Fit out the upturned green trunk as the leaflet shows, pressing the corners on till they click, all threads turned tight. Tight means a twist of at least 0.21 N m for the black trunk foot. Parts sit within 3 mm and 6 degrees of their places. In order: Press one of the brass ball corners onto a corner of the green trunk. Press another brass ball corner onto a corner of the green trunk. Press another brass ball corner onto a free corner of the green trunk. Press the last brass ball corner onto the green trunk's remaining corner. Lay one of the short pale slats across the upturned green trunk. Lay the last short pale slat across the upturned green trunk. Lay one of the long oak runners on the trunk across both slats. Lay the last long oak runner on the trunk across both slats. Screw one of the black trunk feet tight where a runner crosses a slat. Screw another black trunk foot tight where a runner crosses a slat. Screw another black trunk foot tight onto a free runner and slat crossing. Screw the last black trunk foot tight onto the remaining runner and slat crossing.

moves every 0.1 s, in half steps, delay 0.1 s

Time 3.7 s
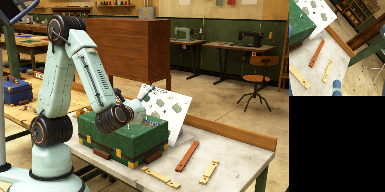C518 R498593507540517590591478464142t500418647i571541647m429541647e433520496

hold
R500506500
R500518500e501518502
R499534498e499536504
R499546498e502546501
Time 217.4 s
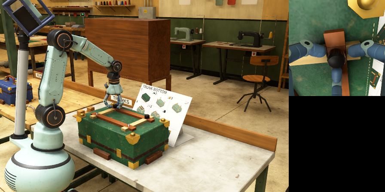C518 R453645651500600500592500540038t500473633i524514632m476514632e395540603

R500500500500390500500
R500500500500390500500
R500500500501392502500
R500500500501390502500
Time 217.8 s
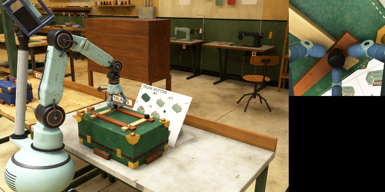C518 R453645651500600500541499591038t500473633i524514632m476514632e395540603

R500500500500392500500
R500500500500390500500
R500500500500390500500
R500500500500390500500
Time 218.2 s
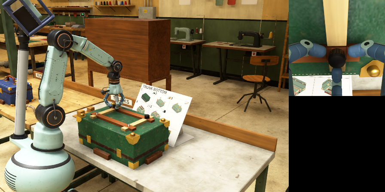C518 R453645651500600500460500592038t500473633i524514632m476514632e395540604

R500500500500392500500
R500500500502392499500
R500500500502390499500
R500500500500392500500
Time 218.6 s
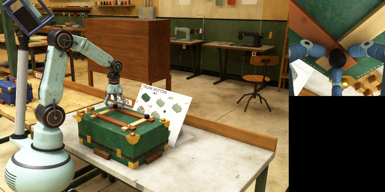C518 R453645651500600500405500532038t500473633i524514632m476514632e395540603

R500500500500390500500
R500500500500398500500
R500500500500436500500
hold
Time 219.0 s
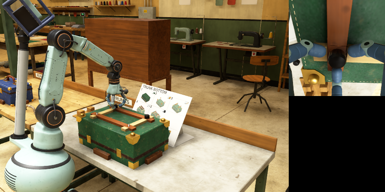C518 R453645651500600500411500455038t500473633i524514632m476514632e395540604

hold
hold
Rt500507500i491495500m509495500
R500500500500502500500
R500500500500506500500i496498500m504497500
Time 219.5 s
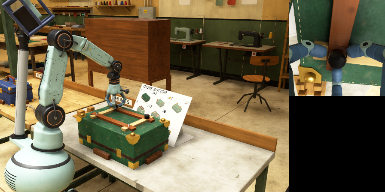C518 R453645651500600500411500455027t500478633i518511633m482511633e395540604

R500500500500514500500t500503500
R500500500500548500500t500502500
R500500500500584500500t500502497i493496496m507496496
R500500500500598500500t500511491i481489486m519489486
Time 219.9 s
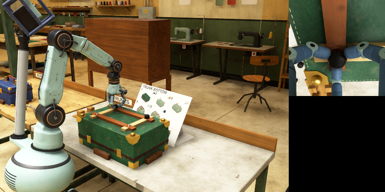C518 R453645651500600500402500479025t500480633i519511633m482510633e395540603

R500500500500602500500t500519485i472484474m528484474
R502500499500602500500t500520485i472484473m528484473
R502500499498602501500t500519486i473485475m527485475
R500498500498602501500t500518487i474485476m527486476
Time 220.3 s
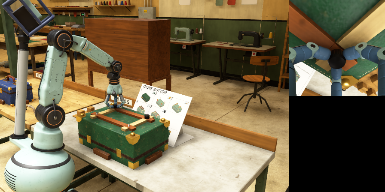C518 R453646651500600500421500562022t500481631i516510632m483508632e395540604

R501500502500602500500t500517488i476485478m526487478
R502500501500602500500t500515489i478486480m525489480
R502500499500602500500t500514490i480487482m523490482
R502500499500600500500i480487483m522490483
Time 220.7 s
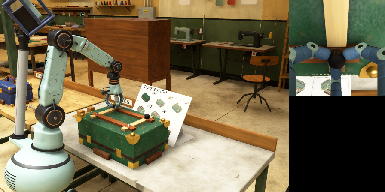C518 R453646651500600501488499599022t500481632i516510632m483508632e395540603

R502500499498602501500t500513491i481488484m522491484
R502500499498604501500m521491485
R502500499500602500500t500512492i482488485
R502500499499602498500m521492485
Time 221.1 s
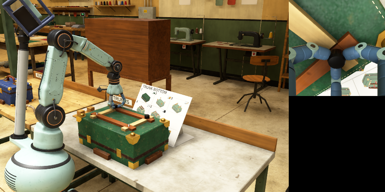C518 R453646651500600500561500579022t500481632i516509632m483508632e395540603

R500500500498600501500
R500500500500602500500
R500500500500602500500
R500500500500602500500
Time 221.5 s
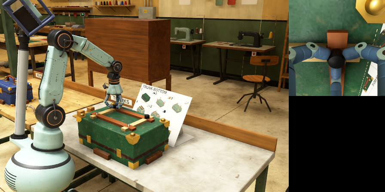C518 R453646651500600500597500524022t500481632i516509632m483508632e395540604

R500500500498604501500
R500500500498602499500
R500500500499600498500
R500500500500592500500
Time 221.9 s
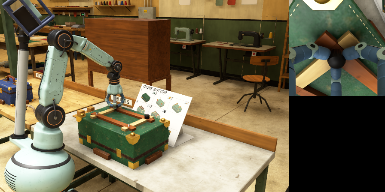C518 R453646651500600500586499448022t500481632i516509632m483508632e395541604

R500500500500582500500
R500500500500568500500
R501500502500558500500
R502500501500550500500
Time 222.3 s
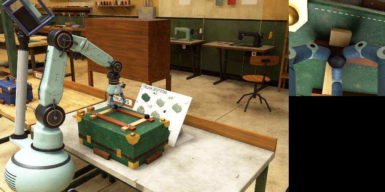C518 R453646650500600500543500410022t500481632i518508632m484510632e395540603

R502500501500544500500
R502500501500538500500
R502500501500532500500i478493485m518486485
R501500502500518500500
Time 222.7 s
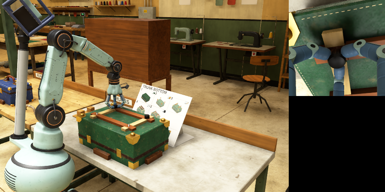C518 R453646651500600500513500401022t500481632i519505632m486513632e395540603

Ri477496485m516484485
hold
hold
R502500499500532500500i477497485m515482485
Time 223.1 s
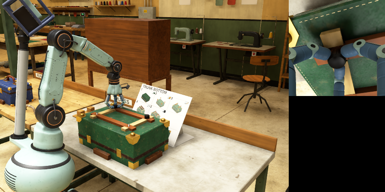C518 R453646651500600500508500400022t500481631i519505632m486513632e395540603

R500500500500558500500
R500500500500540500500
Ri476498485m515482485
R501500502500504500500
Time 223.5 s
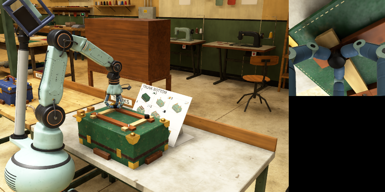C518 R453646651500600500481500402022t500481632i519505632m486513632e395540603

hold
Ri476499485m514481485
Rt500509494i482496488m513487488
Rt500503498i493499497m504494497
Rt500499500i501500500m499500500
Rt500497500i503501500m497502500
R500500500t500495500i504503500m496502500
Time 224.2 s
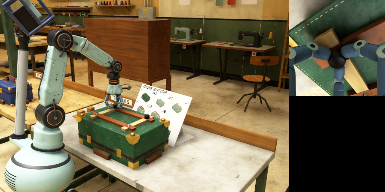C518 R453646651500600500480500402024t500480632i519506632m485514632e395540603

Rt500489501i509508500m489503500
Rt500492501i507508500m490502500
Ri504506500m493500500
Ri500503500
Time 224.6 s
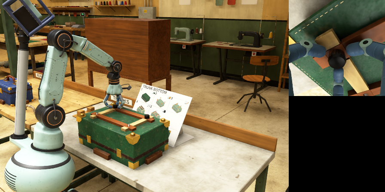C518 R453646651500600500480500402043t500470632i527513632m475516632e395540603

R500486500
R500464500
R501448504500490500500
R499446513499476502500
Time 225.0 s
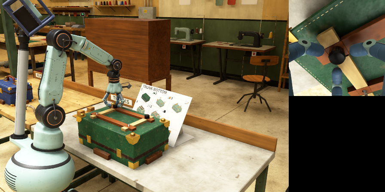C518 R453642651500600500480500402044t500470633i526515632m474515632e394540602

R496454524499468502500
R496470532500464500500
R496482536500464500500
R494492539500464500500
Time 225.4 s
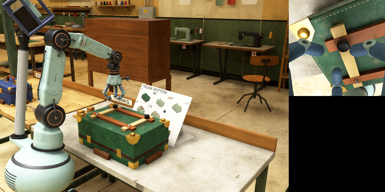C518 R453632656500600500505500400044t500470633i526515632m474515632e393540602

R492498539500464500500
R492502539500464500500
R495506541502464501500
R495508541502464501500
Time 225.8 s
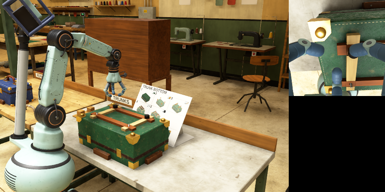C518 R451631664500600499529499404044t500470633i526515632m474515632e395541605

R494510539500464500500
R494512539500464500500
R494514539502464499500
R494512539502464499500
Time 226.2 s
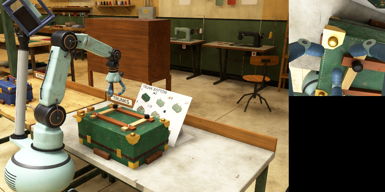C518 R450634674500600499558499418044t500470633i526515632m474515632e399543611

R494514537500464500500
R494516537501466502500
R494516537501466502500
R494516537500464500500
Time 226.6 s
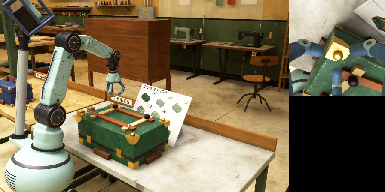C518 R449636681500600500575500434044t500470633i526515632m474515632e402545615

R494516537502462499500
R494518537502464499500
R495518535500464500500
R496518536500464500500
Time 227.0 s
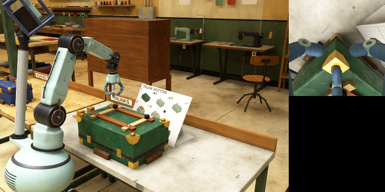C518 R447641690500600499592500461044t500470633i526515632m474515632e404549623

R494518537500464500500
R493518535502464501500
R493520535502464501500
R496520536500464500500
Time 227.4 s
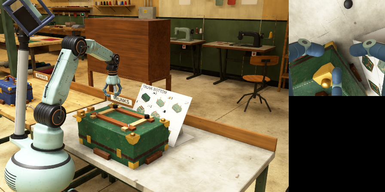C518 R446644699500600500599500489044t500470633i526515632m474515632e406553629

R495520535500464500500
R495520535500464500500
R495520535502464499500
R495520535502464499500
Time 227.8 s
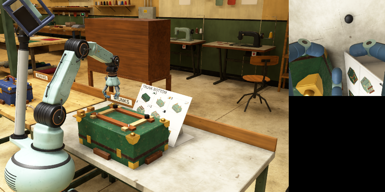C518 R445648705500600499599500513044t500470633i526515632m474515632e408556634

R493520535500466500500
R493520535500466500500
R495522535500464500500
R494522533501464502500
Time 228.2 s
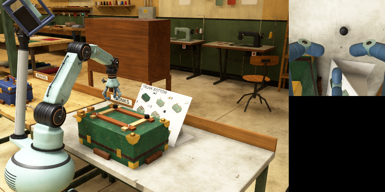C518 R443653714500600499591500543044t500470633i526515632m474515632e409562642

R495522535502464501500
R495522535502464499500
R494522533500464500500
R494522533500464500500
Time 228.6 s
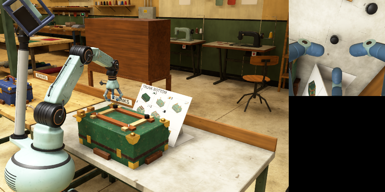C518 R442658722500600500575500566044t500470633i526515632m474515632e410568648

R495522535502466499500
R493522535502466499500
R494522533500464500500
R494524533500464500500
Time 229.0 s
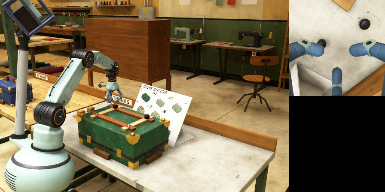C518 R441662729500600500557500582044t500470633i526515632m474515632e410573652

R495524535500464500500
R495524535500464500500
R494524533502464499500
R494524533502464499500
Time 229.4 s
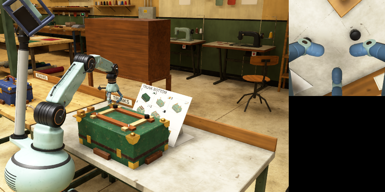C518 R439668737500600500529500596044t500470633i526515632m474515632e411583660

R497518526500472500500
hold
R499502502
hold
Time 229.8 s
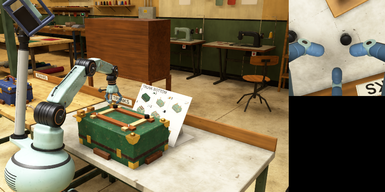C518 R439671741500600500513500599044t500470633i526515632m474515632e411587663

R500500500
R499506511500492500500
R497518526500480500500
R495522528500480500500
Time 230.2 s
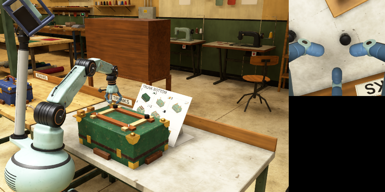C518 R439672743500600500508500600044t500470633i526515632m474515632e410591665

hold
R499502502
hold
hold
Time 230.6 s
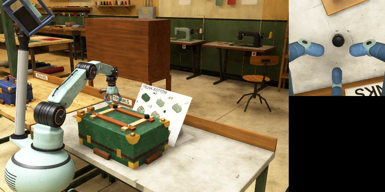C518 R438675746500600500502500600044t500470633i526515632m474515632e410594666

R502522501501498502500
R502544501
R500558500
R498560501
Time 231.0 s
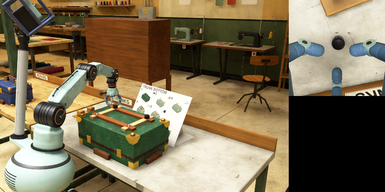C518 R438681746500600500501500600044t500470633i526515632m474515632e411597667

R500550500
R500536500
R500516500
hold
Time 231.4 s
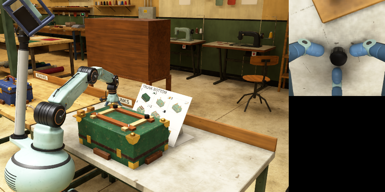C518 R438690746500600500501500600044t500470633i526515632m474515632e412601668

hold
Rt500506500i496498500m504497500
hold
Rt500505500i496498500
Rt500504500i496498500m504498500
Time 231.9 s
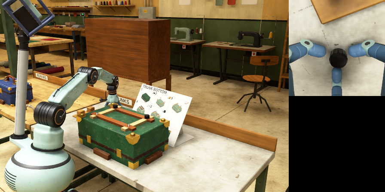C518 R438691746500600500501500600036t500475633i523513632m477513632e412601669

Ri496498500m504498500
Ri496498500m504498500
Rt500503500i496498500m504498500
Rt500503500i496498500m504498500
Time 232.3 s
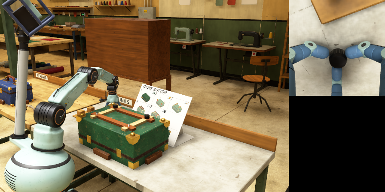C518 R438691746500600500501500600028t500478633i519511632m481511632e412601669

Rt500504500i496498500m504498500
Rt500499500i499500500m501500500
Rt500504497i493496496m507496496
Rt500509493i487492490m513492490
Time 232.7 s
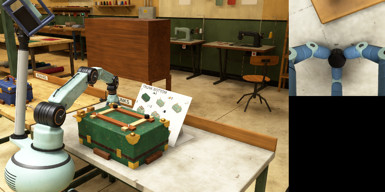C518 R438691746500600500501500600024t500480633i517510633m483510633e412601669

Rt500513491i483490486m517490486
Rt500512493i484491488m516491488
R499486498t500511493
R501462496
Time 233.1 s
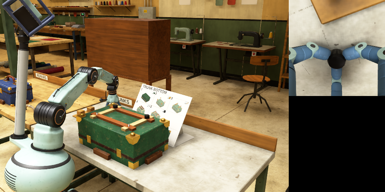C518 R438691746500600500501500600021t500481632i516509631m484509632e412601669

R499440480500498500500
R497430453
R495430431500496500500
R496436416
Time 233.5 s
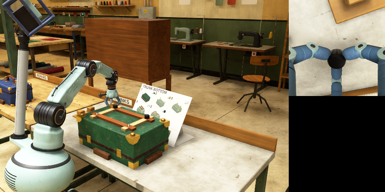C518 R438677739500600501500499600021t500481632i516509631m484509632e411589664

R495444412498496501500
R494448410498496501500
R493450408498496501500
R495450408498496501500
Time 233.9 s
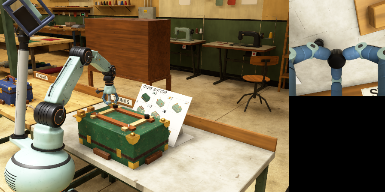C518 R436665719500600501496499600021t500481632i516509631m484509632e409568648

R495448406498494501500
R495450408
R495450408498496501500
R493450408498496501500
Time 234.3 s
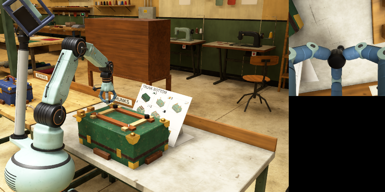C518 R435653696500600501492499600021t500481632i516509631m484509632e403550626

R493450407498496501500
R495452406498496501500
R495454406498496501500
R495456406498496501500
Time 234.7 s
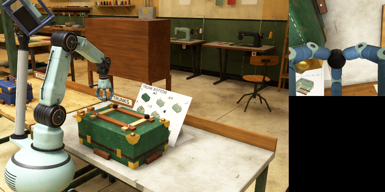C518 R434643675500600501489499599021t500481632i516509631m484509632e395541608

R496458404498496501500
R496462404498494501500
R494466402
R495472398496496501500
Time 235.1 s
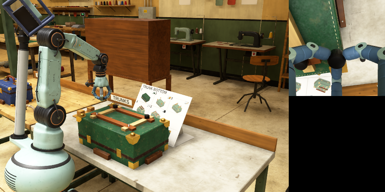C518 R433636657500600501486499599021t500481632i516509631m484509632e387538595

R495482398496496501500
R495490398498496501500
R495500406498496501500
R497508420
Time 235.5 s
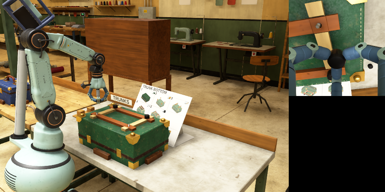C518 R431633632500600501483499598021t500481632i516509631m484509632e368538582

R498508447498498501500
R500504477
hold
hold
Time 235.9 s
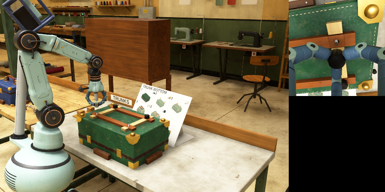C518 R430634625500600501482499598021t500481632i516509631m484509632e363539582

hold
R500518500
R499536498
R499542498
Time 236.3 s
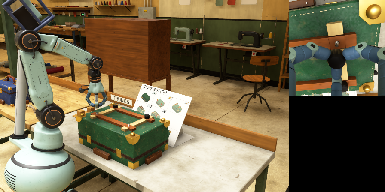C518 R430637625500600500482500598021t500481632i516509631m484509632e364538582

R500536500
R501520502499500498500
R499508502
R498504501
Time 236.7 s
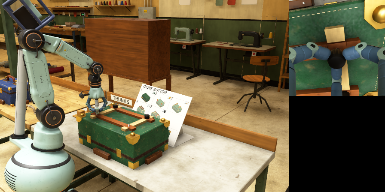C518 R431643625500600500482500598021t500481631i516509631m483509632e367538584

R498504499
R499504496t500511494m517492488
R503504495
R502506499
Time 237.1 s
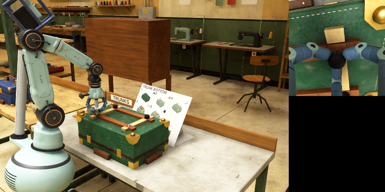C518 R430643624500600500482500598021t500481631i516509631m484509632e367538584

R501506502
R501508502
R501506502
hold
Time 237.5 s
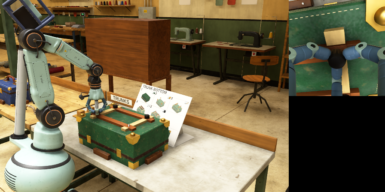C518 R430645624500600500482500598021t500481632i517509632m484509632e368538585

hold
R502500499t500513492i482489486m518490486
R502500499500502500500t500514491i480488484m520489484
R500500500500506500500
R500500500500516500500
